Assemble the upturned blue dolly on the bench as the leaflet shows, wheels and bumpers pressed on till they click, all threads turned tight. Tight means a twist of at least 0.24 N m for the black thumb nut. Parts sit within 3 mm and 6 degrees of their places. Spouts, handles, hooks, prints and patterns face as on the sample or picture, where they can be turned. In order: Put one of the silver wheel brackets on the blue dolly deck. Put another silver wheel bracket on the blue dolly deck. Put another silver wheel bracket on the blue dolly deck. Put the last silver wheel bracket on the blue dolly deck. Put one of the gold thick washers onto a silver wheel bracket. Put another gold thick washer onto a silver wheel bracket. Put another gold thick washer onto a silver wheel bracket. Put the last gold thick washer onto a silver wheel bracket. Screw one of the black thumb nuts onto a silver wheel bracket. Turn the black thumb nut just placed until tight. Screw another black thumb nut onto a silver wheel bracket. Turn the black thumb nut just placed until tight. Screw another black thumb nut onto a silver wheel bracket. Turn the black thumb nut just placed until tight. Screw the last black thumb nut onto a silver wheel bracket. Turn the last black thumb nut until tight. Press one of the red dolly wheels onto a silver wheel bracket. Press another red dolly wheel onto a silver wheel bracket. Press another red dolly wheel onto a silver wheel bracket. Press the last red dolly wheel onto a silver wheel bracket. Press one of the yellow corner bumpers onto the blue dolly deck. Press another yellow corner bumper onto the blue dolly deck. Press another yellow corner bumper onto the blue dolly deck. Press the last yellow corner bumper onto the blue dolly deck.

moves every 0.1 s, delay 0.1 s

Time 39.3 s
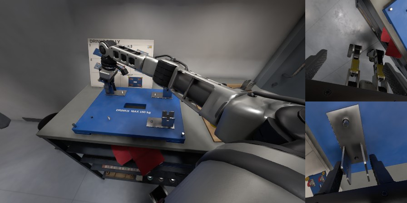C542 R439585370474597503490500401052e512541328 L418542270500600500583500555110e383506210 E466542

R502473500500500499500
R510463500501499497500
R521461501501499495500
R538469504501498493500
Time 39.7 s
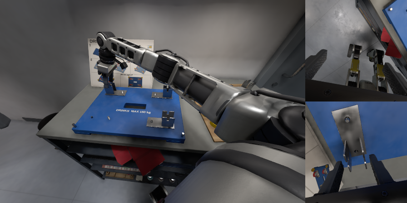C542 R442573370477597504490501400052e514534329 L418542270500600500583500555110e383506210 E466542

R551481504501498492500e539495515
R559489505502498492500e546497515
R560493505502497491500
R560495504501497491500
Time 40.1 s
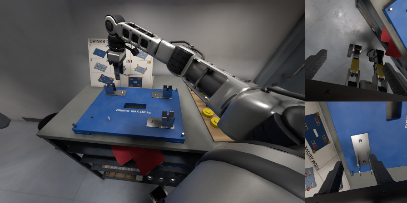C542 R460566372486599505493504400052e527533334 L418542270500600500583500555110e383506210 E466542

R559496504501498491500
R560497505501498491500
R560498505501497492500e543493499 Le500500501
R560498505500497492500e545485496
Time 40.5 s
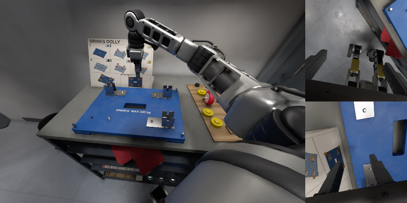C542 R486563373498600507497507400052e545534336 L418542270500600500583500555110e383506210 E466542

R559498505500498491500e542486493
R559498505501498491500e539493491
R559499504501498492500e537493490
R560499504501498492500e536494488
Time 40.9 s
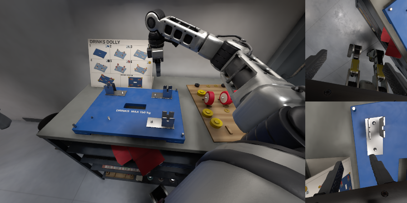C542 R514563376512599509503509400052e568528332 L418542270500600500583500555110e383506210 E466542

R559499505500497491500e534498486
R559500505500497491500
R559501505501498491500
R559502504501498491500
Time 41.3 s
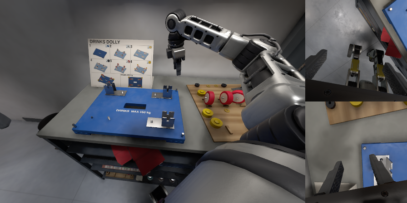C542 R540563377523597510507509401052e582529325 L418542270500600500583500555110e383506210 E466542

R559501505500498492500
R559501505500498492500
R559502505500498491500
R559503505501498491500
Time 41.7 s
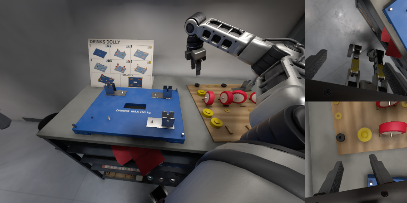C542 R562563379533594512511508401052e590530320 L418542270500600500583500555110e383506210 E466542

R559503505501498491500
R559504504500498492500
R558505505500498492500
R558505505500498491500
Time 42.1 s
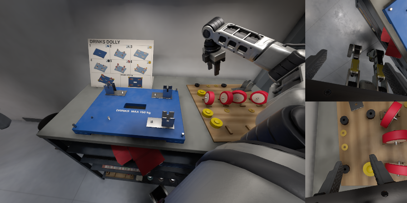C542 R587565381544589513515507401052e598531312 L418542270500600500583500555110e383506210 E466542

R558506505500498491500
R558507504500498492500
R558508504501498492500
R557510505501498491500
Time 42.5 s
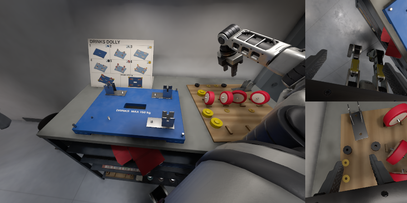C542 R612568383554583514519504402052e603532306 L418542270500600500583500555110e383506210 E466542

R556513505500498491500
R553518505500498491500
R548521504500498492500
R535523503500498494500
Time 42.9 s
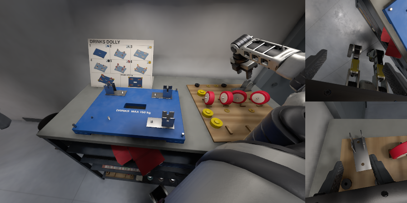C542 R639574384565574516522501403052e605533304 L418542270500600500583500555110e383506210 E466542

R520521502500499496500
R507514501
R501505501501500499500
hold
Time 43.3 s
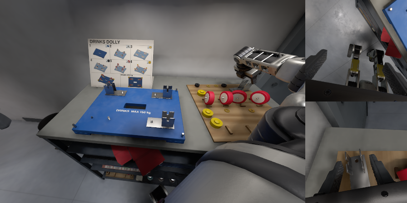C542 R647581385569571516523500403052e605534304 L418542270500600500583500555110e383506210 E466542

R499500500500500500500
R499499500
R494496502499500505500
R489493503498500510500
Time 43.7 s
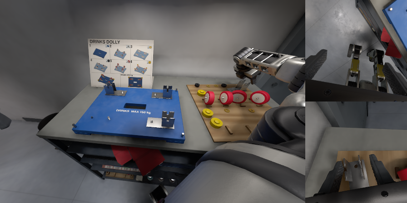C542 R647581385568571517524500403052e605534304 L418542270500600500583500555110e383506210 E466542

R486497503497501512500
R486502503497501510500
R491503502498501506500
R496501501
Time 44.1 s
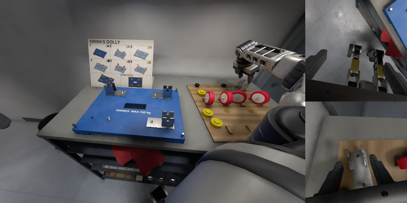C542 R641580386557581513523500403052e603533307 L418542270500600500583500555110e383506210 E466542

hold
hold
R506508500
R511515501
R513519502
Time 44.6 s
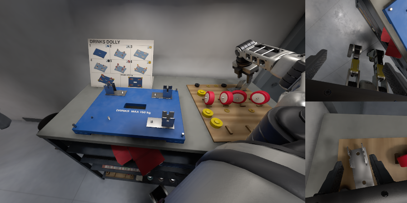C542 R642581387556582513522500402052e602534308 L418542270500600500583500555110e383506210 E466542

R513520503
R512518503
R509514503
R505508501
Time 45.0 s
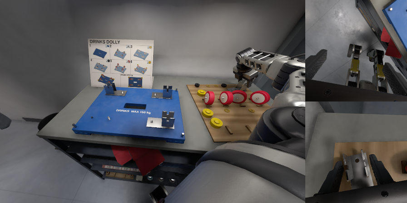C542 R647590388556582513522500402052e600535311 L418542270500600500583500555110e383506210 E466542

hold
R501500500
R500500500500500500460
R500500500500500500460
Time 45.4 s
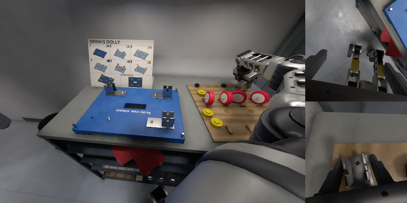C542 R649592388556582513522500402049e598536312 L418542270500600500583500555110e383506210 E466542

R500500500500500500464
hold
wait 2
R498487499498497501500
R493474498496494502500
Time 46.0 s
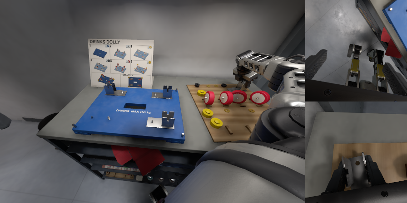C542 R648591388556582513523499403036e599536312 L418542270500600500583500555110e383506210 E466542

R479468494494490504500
R465470490492487505500
R457475486491485505500
R454480485491484505500
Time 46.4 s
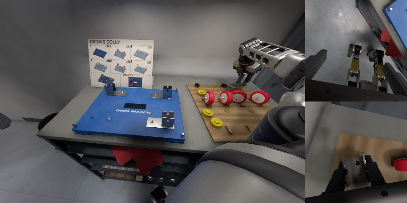C542 R635578384548587513541491409036e604533305 L418542270500600500583500555110e383506210 E466542

R451485485491483506500
R450488485491483506500
R449490484491483506500
R449491484492483506500
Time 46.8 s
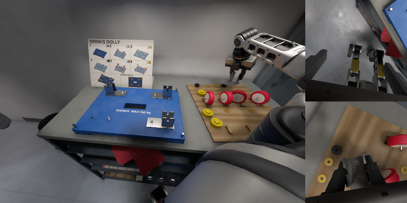C542 R617573379539591513561485422036e607532301 L418542270500600500583500555110e383506210 E466542

R448492484493483506500
R448493484493482506500
R448494484493482506500
R448495484494482507500
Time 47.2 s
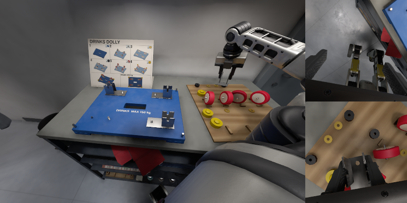C542 R593569371527595512582484444036e608532300 L418542270500600500583500555110e383506210 E466542

R448495484495482507500
R447495484495481506500
R447496484495481506500
R448497484496481506500
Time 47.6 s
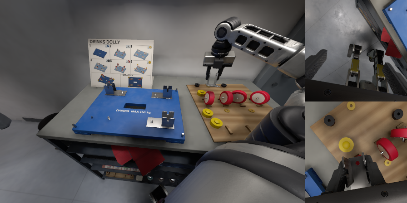C542 R574568365517598512593488466036e606532302 L418542270500600500583500555110e383506210 E466542

R448498484497482506500
R448497484497482507500
R448497484498481507500
R449498484498481506500
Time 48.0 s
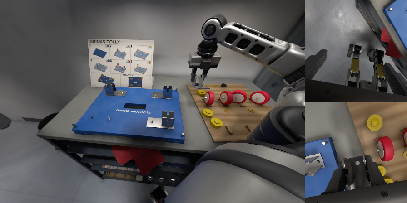C542 R552567359505599511600496493036e603532307 L418542270500600500583500555110e383506210 E466542

R449498484499481506500e485497516 Le500500500
R449498484500481506500
R449497484501482506500
R449499484500482506500
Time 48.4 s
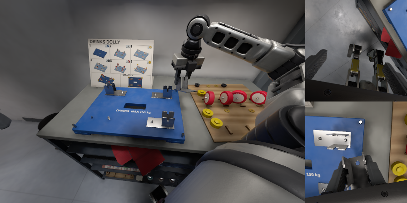C542 R530566352494599511598504521036e597531314 L418542270500600500583500555110e383506210 E466542

R449499484501481507500
R449499484502481507500
R449500484502482506500
R449500485503482506500e472498517
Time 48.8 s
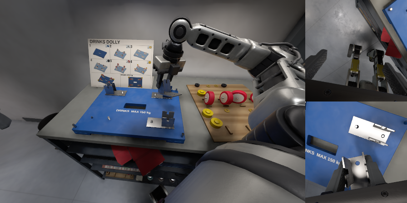C542 R508566346482598509587512547036e587532322 L418542270500600500583500555110e383506210 E466542

R450500485504482507500e473498515
R450500484504482507500e469501515
R450501484504482506500e468502514
R450502485505483506500e465503513
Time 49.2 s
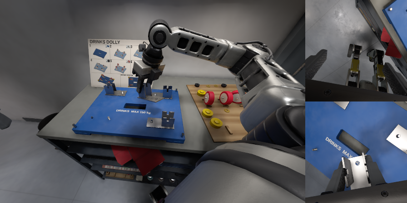C542 R486567339470595508570516569036e575532329 L418542270500600500583500555110e383506210 E466542

R450502484506483507500e464504511
R450502484506483507500e464503509
R450503485507483507500e464502507
R450505485507483506500
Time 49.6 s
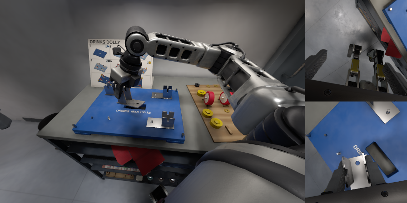C542 R465568333459591508549515586036e559533334 L418542270500600500583500555110e383506210 E466542

R450506485508483506500
R451508485508484507500
R453511486508485507500
R457514487508486507500
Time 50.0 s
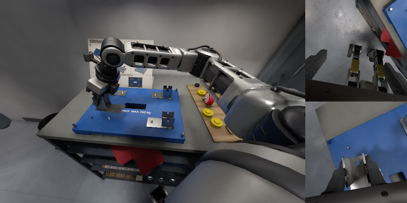C542 R443571326449586506525508597036e543536335 L418542270500600500583500555110e383506210 E466542

R470517491507489505500
R485517496505493503500
R496510499
R500503500
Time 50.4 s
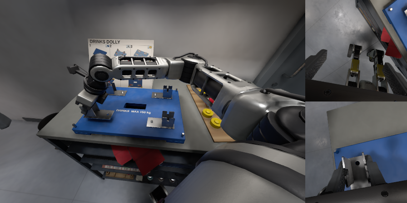C542 R432578323443582506511500599036e534541334 L418542270500600500583500555110e383506210 E466542

R501500500500500500500
hold
hold
R500501501
R500503501
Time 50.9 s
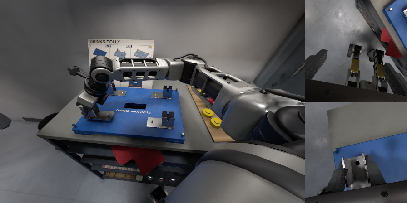C542 R432579323443582506511500599036e534541334 L418542270500600500583500555110e383506210 E466542

R500505500
R500504500e499498500
R500504500
R500504500
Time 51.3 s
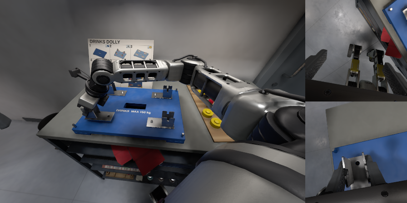C542 R432581323443582506511500599036e534542334 L418542270500600500583500555110e383506210 E466542

R501505500
R501504500
R501504500
R501504500
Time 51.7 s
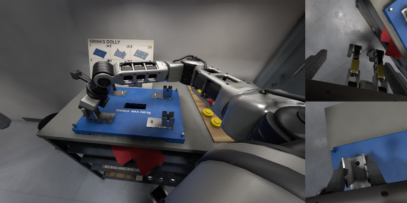C542 R432583323442582506511500599036e534543334 L418542270500600500583500555110e383506210 E466542

R501505500
R501505500
hold
hold
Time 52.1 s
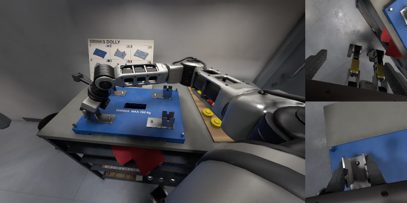C542 R432585323442582506511500599036e534544334 L418542270500600500583500555110e383506210 E466542

R501501500500500499516
hold
R500501500500500500500
hold
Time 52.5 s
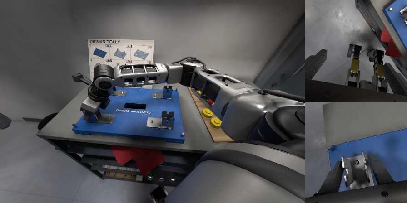C542 R432585323443582506511500599052e534544334 L418542270500600500583500555110e383506210 E466542

R500498500
R500487500
R500474500
R502461500498503498500
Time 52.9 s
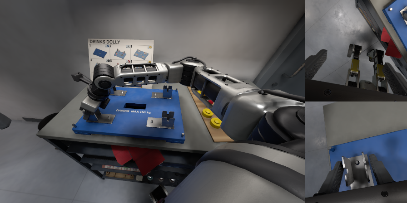C542 R432581323443582506511500599052e534541334 L418542270500600500583500555110e383506210 E466542

R508455500495506497500
R526465502494508496500e515479503
R544481505494509495500e534487504
R554491506493510495500e544492501
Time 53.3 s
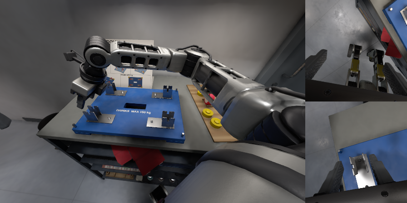C542 R440566324447585506520506598052e540533336 L418542270500600500583500555110e383506210 E466542

R556495506493510495500
R556497506494510495500
R557499506494511495484
R557500506494511495500
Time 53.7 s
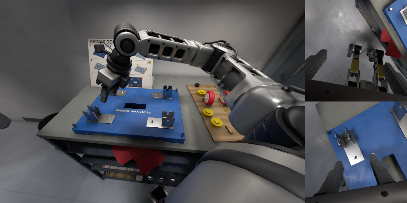C542 R463563326454589505535513593052e561532334 L418542270500600500583500555110e383506210 E466542

R557500506494510494500
R557501506494510494500
R556502506494511495500
R556502506495511495500
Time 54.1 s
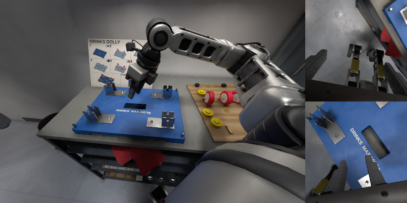C542 R485563328460592504548517586036e576532328 L418542270500600500583500555110e383506210 E466542

R557502506495511494500
R557503506495511494500
R556503506496511494500
R556504506496511494500
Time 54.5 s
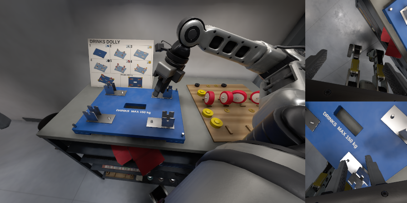C542 R509564330468595503563519575036e595532316 L418542270500600500583500555110e383506210 E466542

R556504506496511495500
R555504506497511495500
R556505506497511494500
R555506506497511494500e519502466
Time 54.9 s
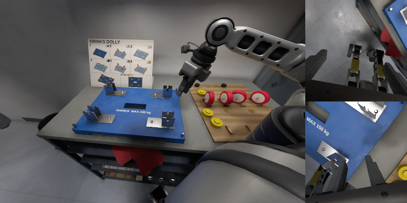C542 R535566333476597503577517561036e610531295 L418542270500600500583500555110e383506210 E466542

R556507506497511494500
R555508506497511495500
R555509506497512494500
R555510506498512494500
